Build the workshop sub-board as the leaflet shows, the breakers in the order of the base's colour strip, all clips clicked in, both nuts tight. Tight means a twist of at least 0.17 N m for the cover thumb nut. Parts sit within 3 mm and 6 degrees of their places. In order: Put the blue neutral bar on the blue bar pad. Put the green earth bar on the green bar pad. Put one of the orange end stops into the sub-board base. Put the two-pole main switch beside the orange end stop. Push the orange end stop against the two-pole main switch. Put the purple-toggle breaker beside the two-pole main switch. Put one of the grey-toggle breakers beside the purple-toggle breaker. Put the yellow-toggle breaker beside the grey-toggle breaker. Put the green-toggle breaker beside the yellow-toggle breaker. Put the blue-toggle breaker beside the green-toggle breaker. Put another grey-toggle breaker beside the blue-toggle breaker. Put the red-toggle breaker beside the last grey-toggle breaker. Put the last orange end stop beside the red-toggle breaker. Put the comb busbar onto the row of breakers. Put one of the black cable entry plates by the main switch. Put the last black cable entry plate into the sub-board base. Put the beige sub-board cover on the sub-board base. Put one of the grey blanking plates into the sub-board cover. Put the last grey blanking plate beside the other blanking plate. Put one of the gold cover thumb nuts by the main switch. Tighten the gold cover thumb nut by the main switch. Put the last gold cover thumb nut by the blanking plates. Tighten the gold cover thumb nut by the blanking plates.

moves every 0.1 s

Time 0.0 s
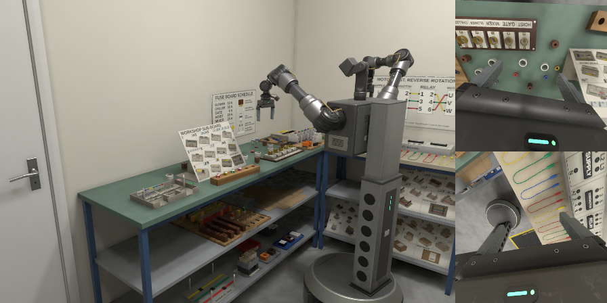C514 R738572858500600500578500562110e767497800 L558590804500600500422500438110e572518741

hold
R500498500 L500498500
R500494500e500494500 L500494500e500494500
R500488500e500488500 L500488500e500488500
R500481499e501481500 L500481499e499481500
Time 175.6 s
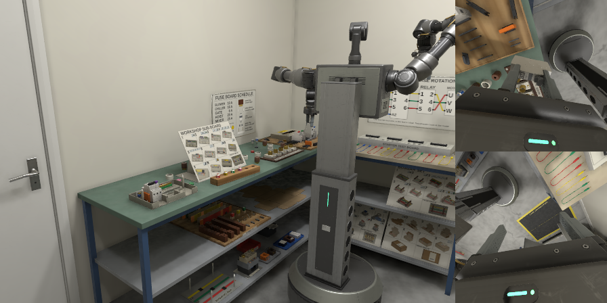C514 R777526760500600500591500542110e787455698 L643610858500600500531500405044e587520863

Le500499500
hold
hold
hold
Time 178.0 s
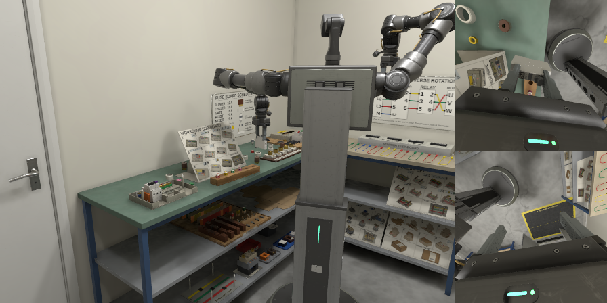C514 R704526707500600500570500572110e737455654 L544610749501600500562500421044e492520740

B432498532
L501500501500500501500 B434498531
B439498530
B444498527
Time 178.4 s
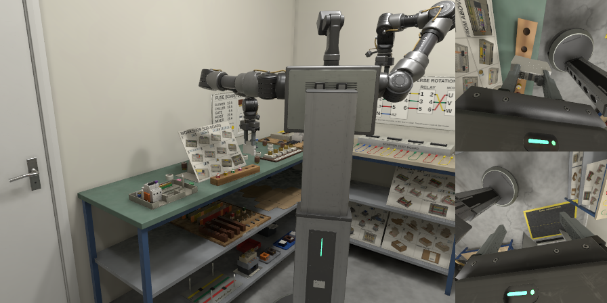C514 R689526689500600500563500578110e726455639 L526610717500600500568500427044e476520703

B450498524
L502500502 B455499520
B462499517
R502501501 B469499514
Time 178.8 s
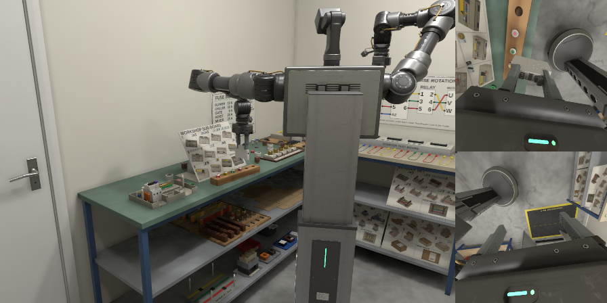C514 R681526677500600500558500581110e720455628 L516610695500600500573500431044e466520676

B476499512
B483499507
B491500504
hold
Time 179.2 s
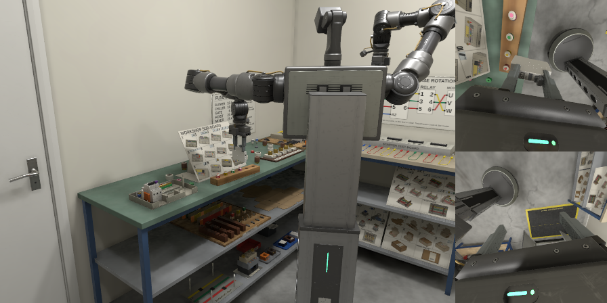C514 R678526672500600500557500582110e718455623 L514610687500600500574500432044e462520665

hold
hold
hold
hold
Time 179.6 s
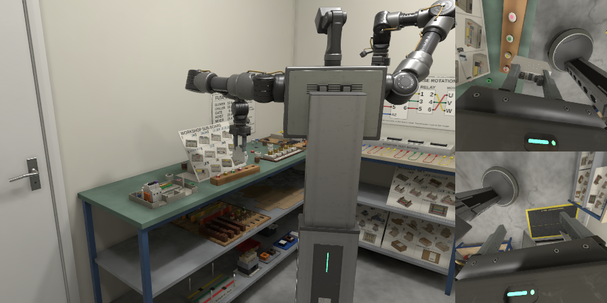C514 R678526673500600499557501582110e718455623 L514611688500600500574500433044e463520665

hold
hold
hold
hold
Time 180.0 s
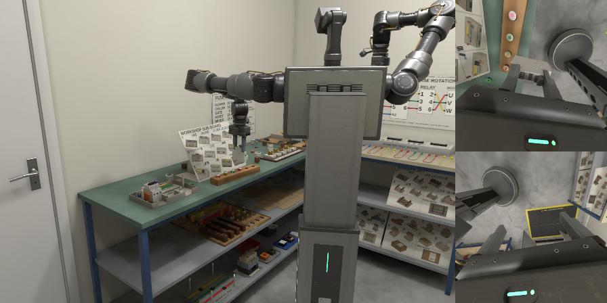C514 R678526673500600500557500582110e718455623 L513610688500600500574500433044e462520665

L492500495
L482499487
L468499476
L459499469
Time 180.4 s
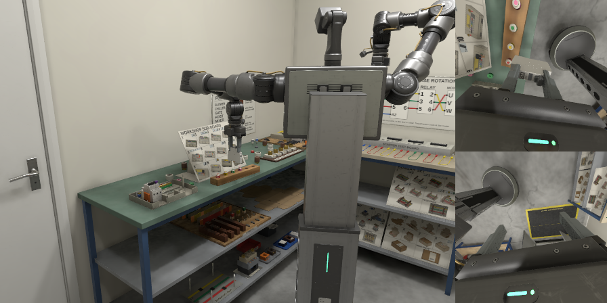C514 R678526673500600500557500582110e718455623 L505610682500600500574500433044e457521658

L452500465
L451500465
L451500466
L452500466
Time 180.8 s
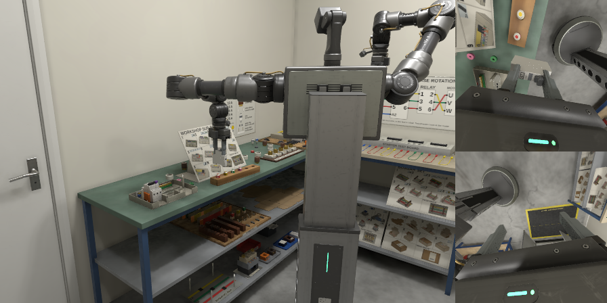C514 R678526673500600500557500582110e718455623 L486610668500600500574500433044e445525632

L453500466
L452500465500499500500e492505435
L451500465e496495439
Re500500500 L450499466e500484445
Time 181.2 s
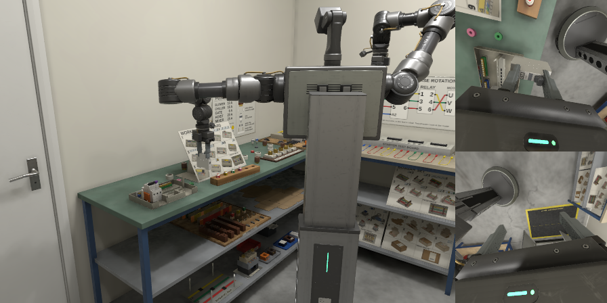C514 R678526673500600500557500582110e718455623 L467611655501600500575500433044e442527606

Re500500500 L450499469e503477455
L448499472e505471464
L446499476e505469474
L444499480500499501500
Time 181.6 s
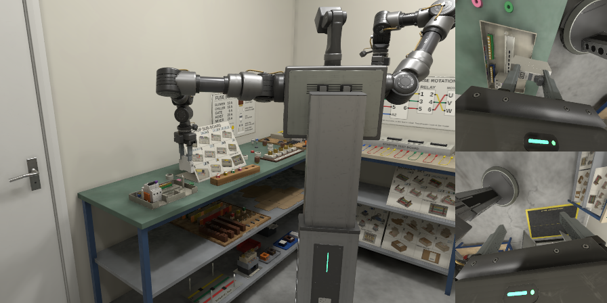C514 R678526673500600500557500582110e718454624 L446610644501600500575500433044e443517591

L442499483
L443500486
L446500488500499500500
L451500490e499502507
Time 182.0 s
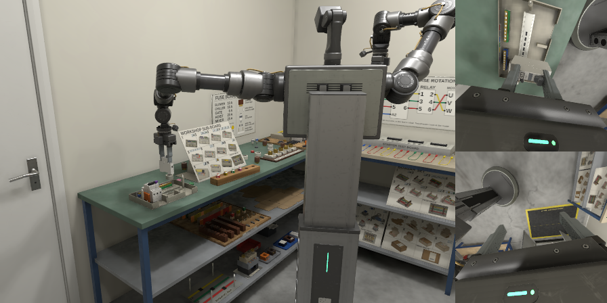C514 R678526673500600500557500582110e718454624 L424610639501600500576499435044e444513589

L464500492
L477499495500499501500
L490499498
hold
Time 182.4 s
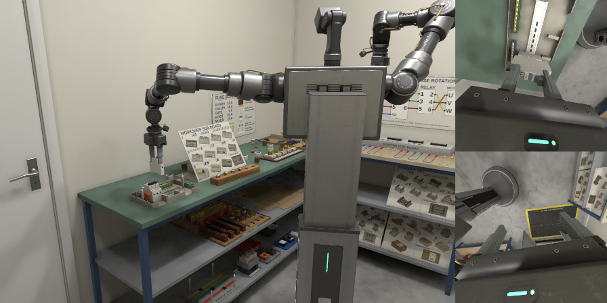C514 R678526673500600500557500582110e718455623 L415610637500600500576500435044e443513590

hold
hold
hold
L501506501
L501513503
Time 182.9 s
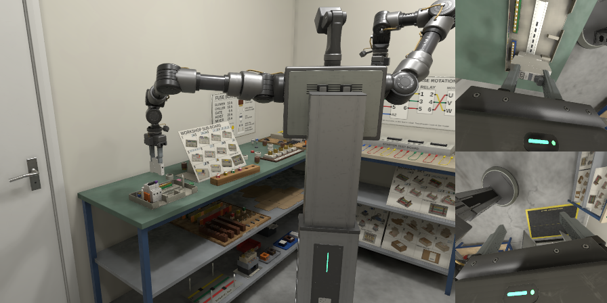C514 R678526673500600500557500582110e718455623 L415611637500600500576500435044e443514591

L502525504
L501535503
L501540502
L500538501e497515515
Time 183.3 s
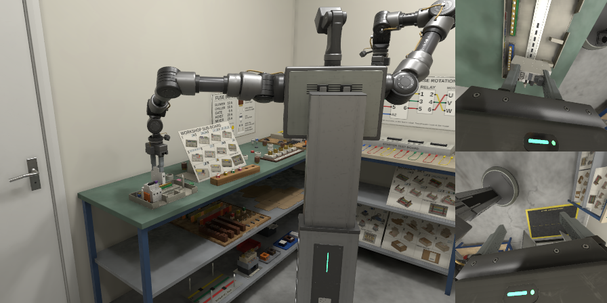C514 R678526673500600500557500582110e718455623 L416622639500600500576500435044e442518596

L500532500e498513513
L500525500e498509512
L501517499e499508508
L501511500e500505506
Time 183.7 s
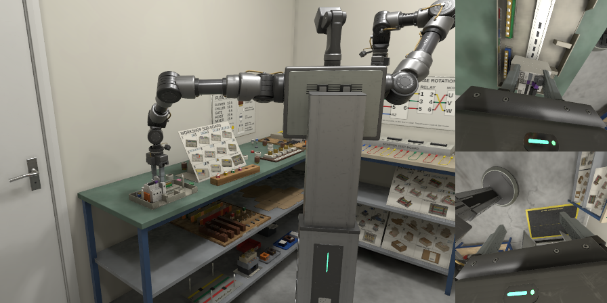C514 R678526673500600500557500582110e718455623 L416634639500600500576500435044e442522601

hold
L500502499
hold
hold
hold
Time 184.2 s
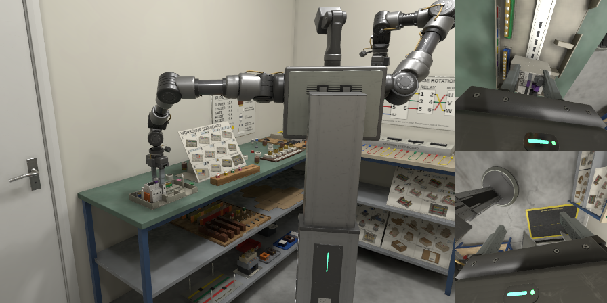C514 R678526673500600500557500582110e718455623 L416636639500600500576500435044e442523602

L499501498
L498503495
L498506495
L499508496
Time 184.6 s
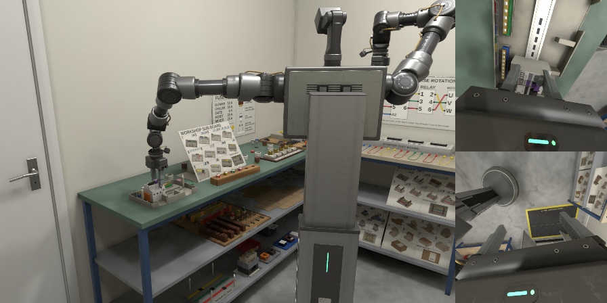C514 R678526673500600500557500582110e718455623 L415638637500600500576500435044e442523603

L500511499
L500512499
L500513500
L500516500
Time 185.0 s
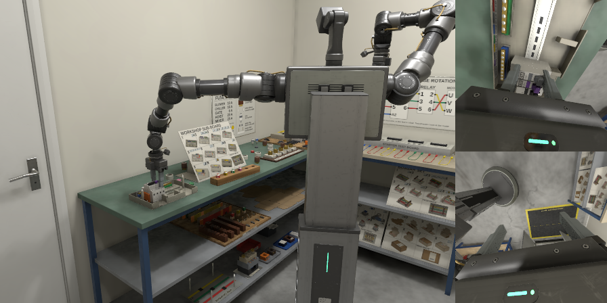C514 R679526672500600500557500582110e718455623 L415640637500600500576500435044e441524605

L500517500
hold
hold
hold
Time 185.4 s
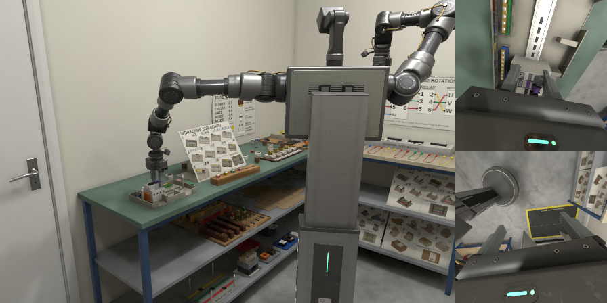C514 R680527672499600500557500582110e718455624 L415640637499600500576501435044e441524605

hold
L500512500
L500506500
L500501500
L500498500
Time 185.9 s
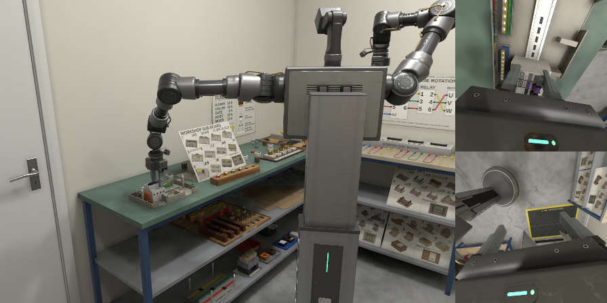C514 R678526673500600500557500582110e718455623 L415640637500600500576501435044e441524604

L500497500
hold
hold
hold
hold
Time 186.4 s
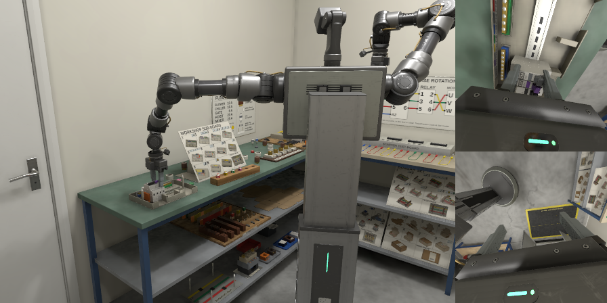C514 R678526673500600500557500582110e718455623 L415640637500600500576500435044e441523604

L501498500500500500514
hold
L501491500
L501480500500500500521
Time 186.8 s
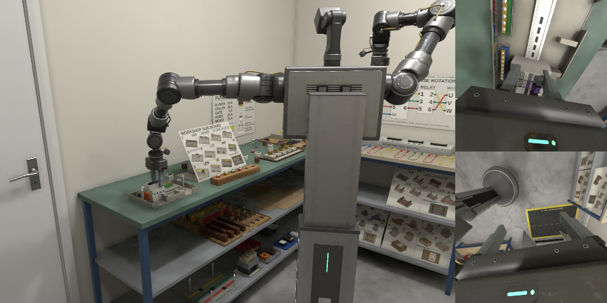C514 R677526673500600500557500582110e718455623 L415638637500600500576500435044e442523603

L503465501
L509456504500499500500
L525463512501495500500
L541479522501492500500
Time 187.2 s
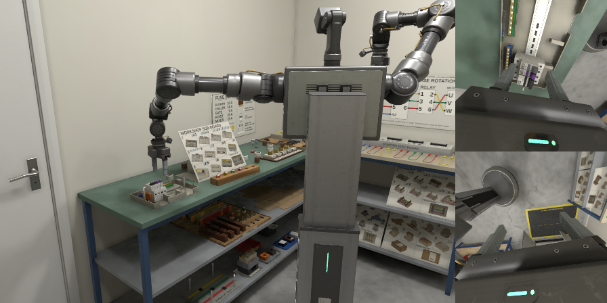C514 R678526673500600500557500582110e718455623 L418626639499600500578500437061e442517597

L550495528500490500500e499506503
L551501531500489499500
L550502531500489499500
L550501529500489499500
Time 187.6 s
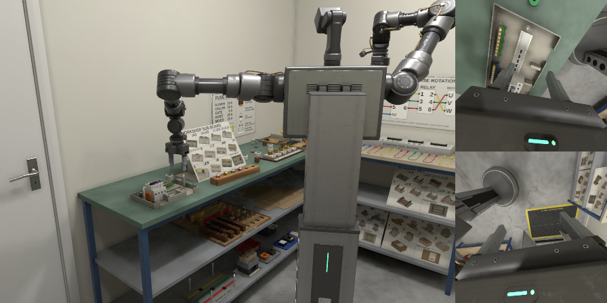C514 R678526673500600500557500582110e718455623 L440624652500600500587500451065e442520600

L551499528500489500500
L552499528500489500500
L552500529500489500500
L551500530500489499500
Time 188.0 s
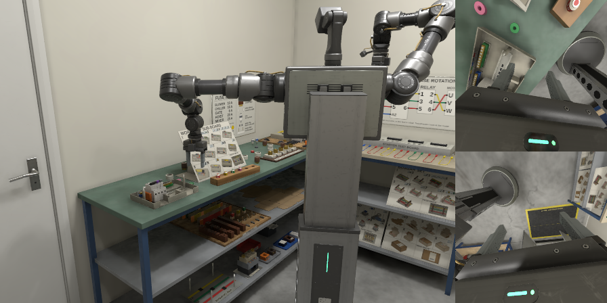C514 R678526672500600500557500582110e718455623 L461624663499600500593501464065e442523612

L550501530500489499500
L550501529500489499500
L551500528500489500500
L552499528500490500500
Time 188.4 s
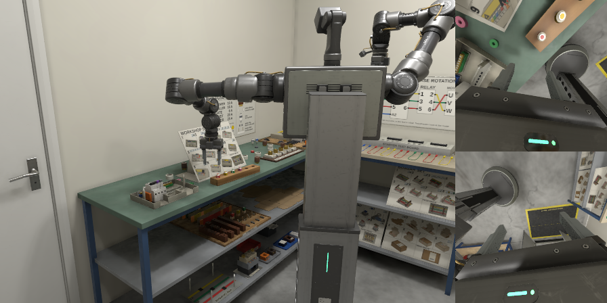C514 R678526673500600500557500582110e718455623 L480624674500600500598500478065e445528630

L548499527500490500500
L543500525500491500500e519507547
L531500518500493500500
L519500511500496500500
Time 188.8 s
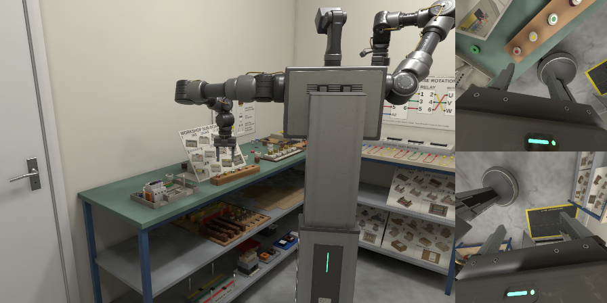C514 R678526673500600500557500582110e718455623 L496624683500600500599500489065e452531648

L508500504
hold
hold
hold
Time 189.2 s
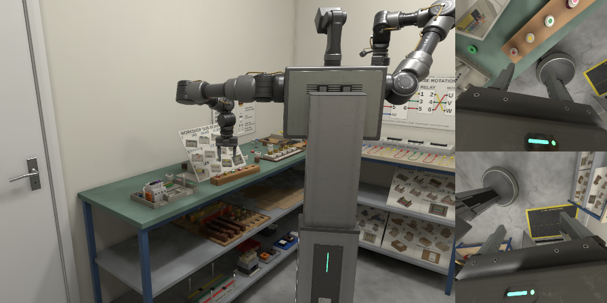C514 R678526673500600500557500582110e718455623 L497624683500600500599500490065e453532650

hold
B501500499
B505500498
B511500495
